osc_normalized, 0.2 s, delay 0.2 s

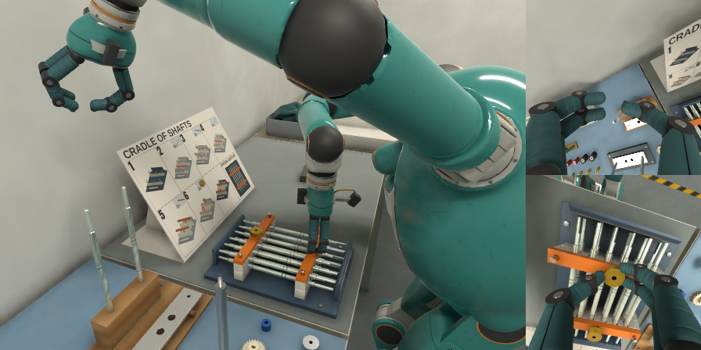R 281 168 84, 1 0 -100, -33 94 -1, 19, tips 0 -19 145, 12 16 146, -12 18 146. L 615 410 411, 51 10 -86, -43 -83 -35, 19, tips 0 18 129, 12 -17 131, -12 -17 130. Base. Camera 153 796 554, 34 -83 -43, -93 -38 1

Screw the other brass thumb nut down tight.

[-0.002, 0.000, -0.001, 0.003, -0.008, -0.685, 0.93, 0.000, 0.000, 0.000, 0.000, 0.000, 0.000, 0.000, 0.000, 0.000, 0.000, 0.000, 0.000, 0.000, 0.000, 0.000, 0.70, 0.000, 0.000, 0.000, 0.000, 0.000, 0.000, 0.000, 0.000, 0.000, 0.000, 0.000, 0.000]
